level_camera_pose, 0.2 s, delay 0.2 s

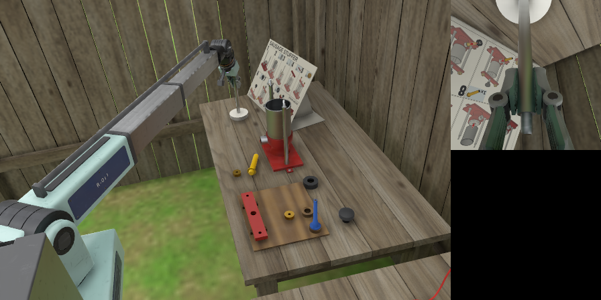R -53 774 1605, 17 91 39, -91 0 41, 15. Base. Camera 936, -7 57 81, 99 13 0
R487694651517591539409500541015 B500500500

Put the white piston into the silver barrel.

R487689651517591539409500541000
